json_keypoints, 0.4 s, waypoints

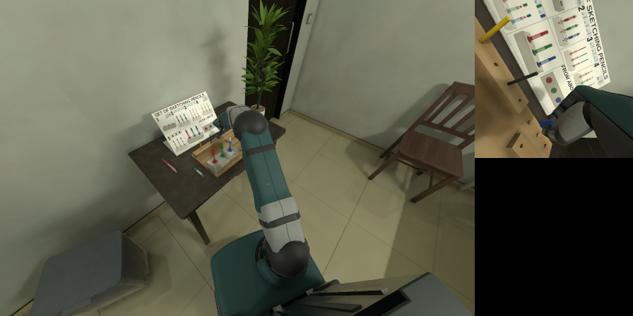R 804 -23 82, 25 -35 -90, 90 44 8, 2, tips 15 34 124, 16 57 125, 7 45 63. Base. Camera 14 148 728, 62 -21 -75, -32 -95 0
{"arm": {"points": [774.0, 18.7, 189.9, 794.0, -28.2, 80.7, 813.5, -18.6, 82.4], "thumb": [15.3, 34.1, 124.0], "index": [16.0, 56.8, 125.0], "middle": [6.9, 45.0, 62.7]}, "base": [0.0, 0.0, 0.000]}

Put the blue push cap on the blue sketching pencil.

{"arm": {"points": [658.4, 18.3, 284.4, 677.4, -28.4, 175.0, 695.4, -19.8, 176.3], "thumb": [16.2, 42.8, 121.3], "index": [17.8, 47.7, 121.8], "middle": [6.8, 45.0, 62.5]}}
